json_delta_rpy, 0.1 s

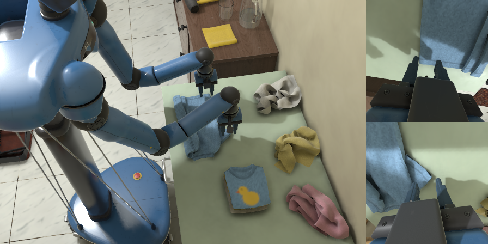R 539 -12 842, 3 -1 -100, 100 1 3, 39. L 480 209 840, 3 0 -100, -100 -1 -3, 38. Base. Camera 297 -898 2172, 4 58 -81, 99 -13 -5

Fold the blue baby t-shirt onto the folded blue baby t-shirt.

{"right": {"position": {"x": 0.8, "y": 0.6, "z": -1.3}, "rotation": {"roll": 0.0, "pitch": 0.2, "yaw": 0.0}}, "left": {"position": {"x": 0.7, "y": 0.0, "z": -1.0}, "rotation": {"roll": 0.0, "pitch": 0.2, "yaw": 0.0}}}
